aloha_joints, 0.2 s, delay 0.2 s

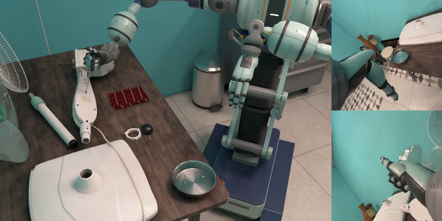R joints -8 89 -26 82 72 51 91, 535 -578 246, 73 69 0, 63 -67 38, 0, tips 68 94 80, 22 39 61, 5 38 58, -12 35 52. L joints 92 14 -81 107 56 -98 87, 517 -41 258, 0 0 -100, -100 0 0, 96, tips 15 12 123, 21 -106 124, 4 -106 125, -13 -107 122. Torso joints 352. Camera 1496 97 982, -71 -29 -64, -38 93 0
[1.609, 0.251, -1.414, 1.860, 0.985, -1.718, 1.517, 1.00, 0.015, 0.012, 0.123, 0.021, -0.106, 0.124, 0.004, -0.106, 0.125, -0.013, -0.107, 0.122, -0.147, 1.557, -0.449, 1.426, 1.254, 0.890, 1.591, 0.00, 0.068, 0.094, 0.080, 0.022, 0.039, 0.061, 0.005, 0.038, 0.058, -0.012, 0.035, 0.052, 0.352]

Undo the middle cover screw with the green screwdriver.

[1.609, 0.247, -1.415, 1.853, 0.985, -1.718, 1.516, 1.00, 0.015, 0.012, 0.123, 0.021, -0.106, 0.124, 0.004, -0.106, 0.125, -0.013, -0.107, 0.122, -0.050, 1.532, -0.528, 1.376, 1.128, 0.898, 1.709, 0.00, 0.064, 0.096, 0.080, 0.022, 0.044, 0.057, 0.005, 0.043, 0.053, -0.013, 0.039, 0.047, 0.352]
